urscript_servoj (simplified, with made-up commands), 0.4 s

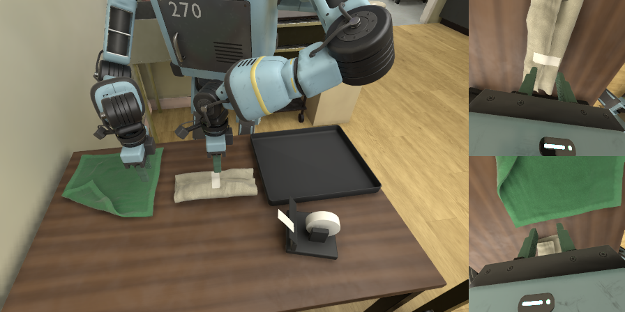R joints 41 9 -43 93 26 -107 -67, 418 -79 90, -1 -1 -100, -92 -38 1, 38. L joints 94 27 -118 114 65 -64 27, 337 107 99, 1 -1 -100, -92 -38 -1, 38. Torso joints 489. Base. Camera 802 310 623, -68 -22 -70, -29 96 -2
right: servoj([0.7230, 0.1595, -0.7521, 1.6299, 0.4461, -1.8733, -1.1692])
right: rq_move(167)
left: servoj([1.6341, 0.4775, -2.0647, 1.9858, 1.1341, -1.1177, 0.4755])
left: rq_move(166)
set_torso([0.489])
set_base([0.000, 0.000, 0.0000])

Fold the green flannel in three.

right: servoj([0.6990, 0.2472, -0.7045, 1.6523, 0.4161, -1.8897, -1.1084])
left: servoj([1.5576, 0.2604, -2.0124, 1.8942, 1.0879, -1.1249, 0.6175])
